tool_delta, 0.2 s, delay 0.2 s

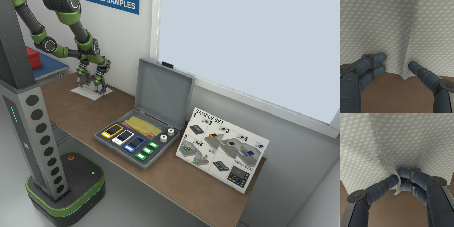R -458 967 1536, 3 100 4, 58 -5 81, 0, tips 0 -6 141, 12 9 144, -12 10 144. L -618 965 1638, 1 100 2, -58 3 -82, 36, tips 0 27 145, 12 -26 146, -12 -26 146. Base. Camera 982, 5 59 81, 100 -9 0

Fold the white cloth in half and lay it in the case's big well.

R500498502500500500500t500513493i500488495m500488495 L499504502500500500483t500496501i500503500m500503500 B500500500
